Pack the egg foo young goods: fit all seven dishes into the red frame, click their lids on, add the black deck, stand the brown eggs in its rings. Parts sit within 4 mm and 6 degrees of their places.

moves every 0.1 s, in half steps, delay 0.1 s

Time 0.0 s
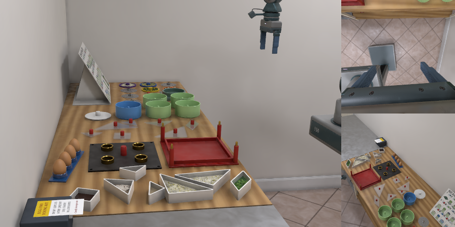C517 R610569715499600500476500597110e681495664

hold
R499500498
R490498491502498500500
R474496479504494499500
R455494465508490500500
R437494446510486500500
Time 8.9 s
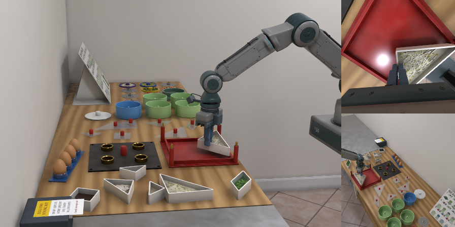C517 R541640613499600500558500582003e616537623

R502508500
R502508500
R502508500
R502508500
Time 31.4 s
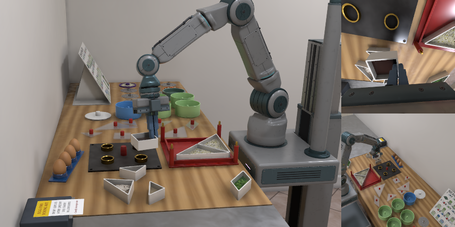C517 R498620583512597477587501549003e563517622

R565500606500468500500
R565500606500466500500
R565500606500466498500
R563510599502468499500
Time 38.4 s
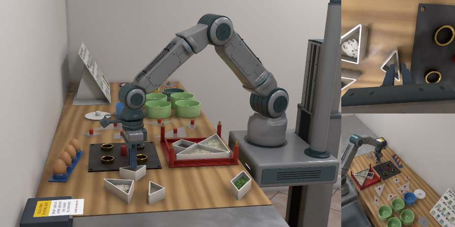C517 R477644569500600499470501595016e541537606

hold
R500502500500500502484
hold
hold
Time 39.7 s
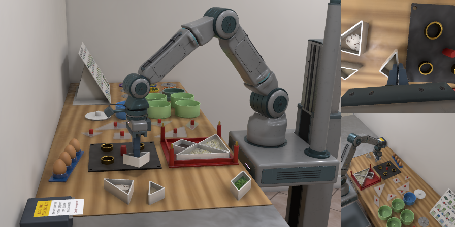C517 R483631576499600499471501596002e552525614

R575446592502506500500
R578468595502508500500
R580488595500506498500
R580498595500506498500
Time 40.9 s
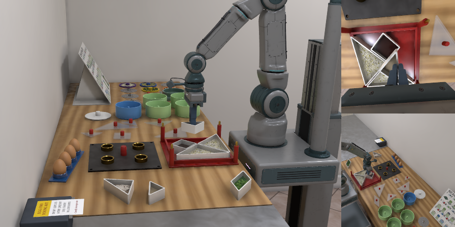C517 R529629631499600500482500598002e590509640

R504524507
R500510502
hold
hold
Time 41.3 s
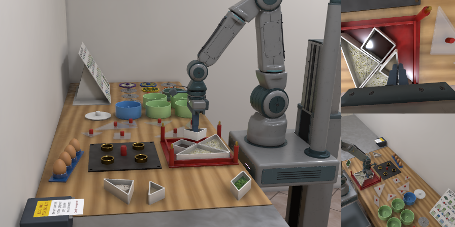C517 R530634632499600500483500599002e588509639

hold
R500500500
R500504500
R500506500
R498508500
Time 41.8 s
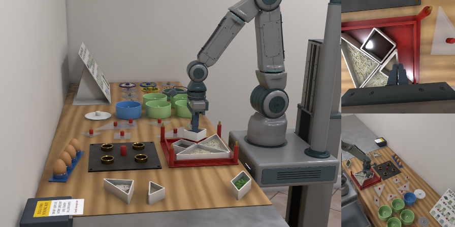C517 R529635632499600500483500599002e587509639

R500510500
R500510500
R500510500
R500510500
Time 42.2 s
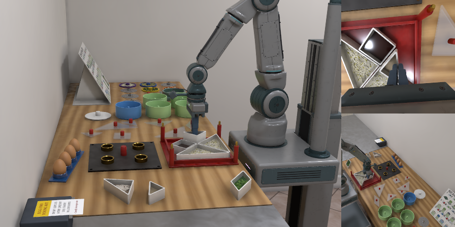C517 R529637632499600500483500599002e584510638

R500510500
R500510498
R500510498
R500508500
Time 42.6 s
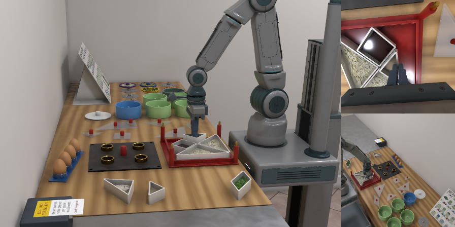C517 R529639632499600500483500599002e582510637

R500508500
R500510500
R500510498
R500510498
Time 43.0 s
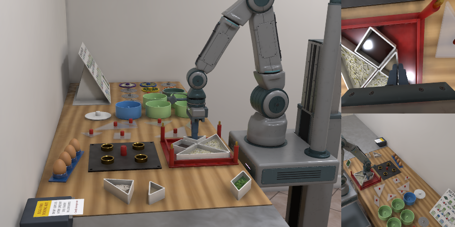C517 R529642632499600500483500599002e580511636

R500510498
R500510500
R500506500
hold
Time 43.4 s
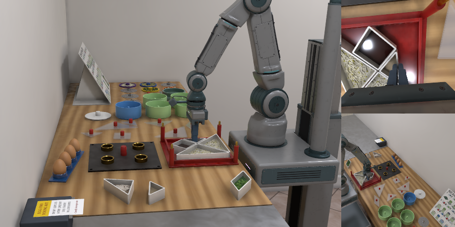C517 R529644632499600500483500599002e578511636

hold
R500500500500500500514
hold
hold
hold
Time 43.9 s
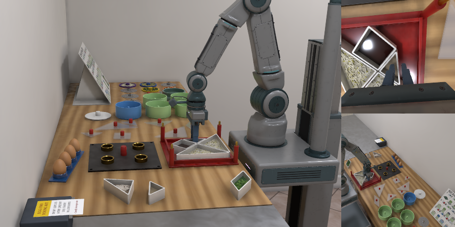C517 R529644632499600500483500599016e577511636

hold
R500490500
R500476500
R497452495
R489432485500502500500
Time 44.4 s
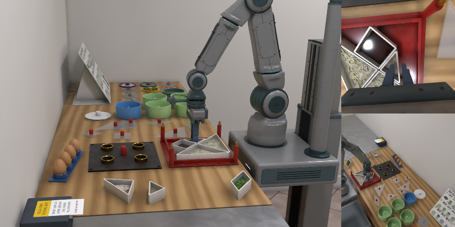C517 R529640632499600500483500599016e583510637

R474432461500504500500
R457444437500504500500
R444468415500506498500
R437488403500508500500
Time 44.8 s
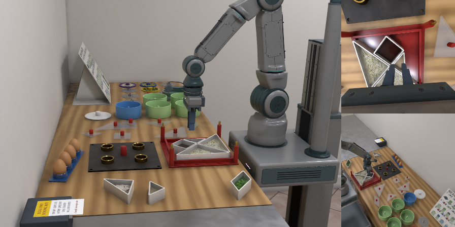C517 R522626621499600500486500599016e585510636

R432500398500508500500
R432500398498508500500
R432500398498508500500
R432500398500506502500
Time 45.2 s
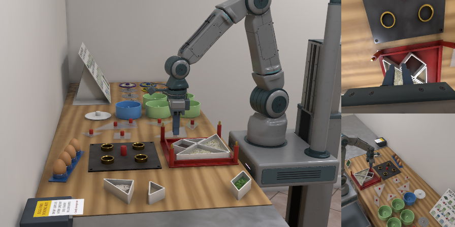C517 R508626599500600500492500600016e570514626

R432502396500506502500
R434502398500508502500e445540438
R432502398498508501500e445546436
R432504398498508500500
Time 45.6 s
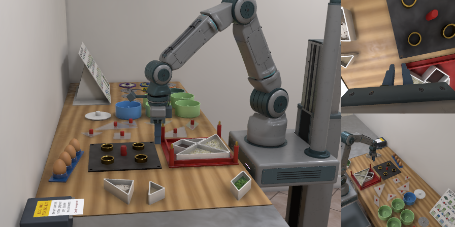C517 R493626576499600500497500600016e557523612

R432518398500508500500
R433536400500506502500
R441548410500506502500
R452550427498506501500
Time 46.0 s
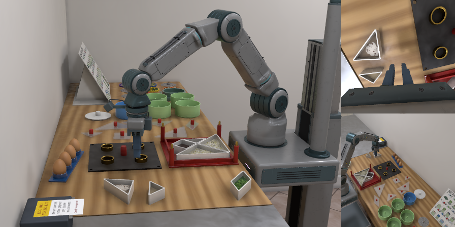C517 R479631554500600500503500600016e544539598

R468540453
R483524477
R493508494
R496502499
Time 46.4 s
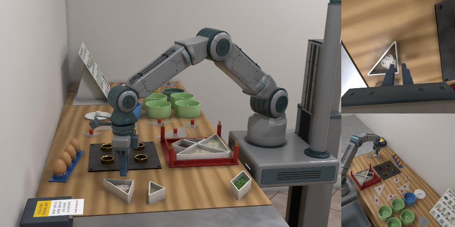C517 R473638545500600499505501600016e540547593

hold
hold
R502508500500502500500
R502516500
